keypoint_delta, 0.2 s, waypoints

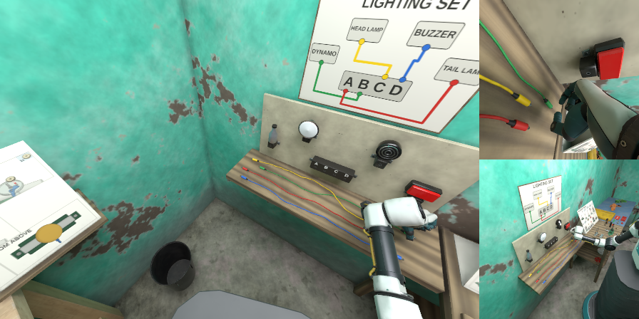R 588 611 275, 40 85 -34, 71 -5 70, 8, tips 17 30 106, 18 64 107, 6 43 74, -10 40 66, -21 39 60. Base. Head 13 41. Camera 649, -1 68 73, 100 1 0

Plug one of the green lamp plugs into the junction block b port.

R505517507498501497504500503t500499500i500501500m500500500r500500500l500500500 B500500500 E500500
